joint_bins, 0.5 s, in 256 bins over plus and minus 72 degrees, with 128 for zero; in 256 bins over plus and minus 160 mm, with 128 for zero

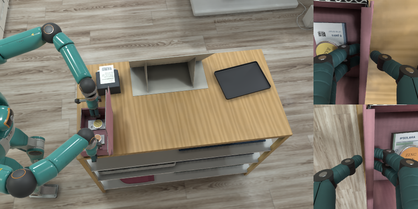R joints 116 49 -108 88 109 -61 -36, 532 -116 859, 0 4 -100, -4 100 4, 14, tips 0 -14 145, 12 17 147, -12 16 147. L joints 106 50 -93 90 98 -70 -27, 525 109 857, 0 -4 -100, -3 100 -4, 13, tips 0 16 145, 12 -14 146, -12 -15 146. Torso joints 440. Base. Camera 789 -582 2203, 3 47 -88, 100 -5 1

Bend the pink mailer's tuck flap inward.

128 128 128 128 128 128 128 51 128 127 129 128 127 128 128 127 128 128 128 128 128 128 128 128 50 128 128 128 128 127 128 128 128 128 128 128 128 128
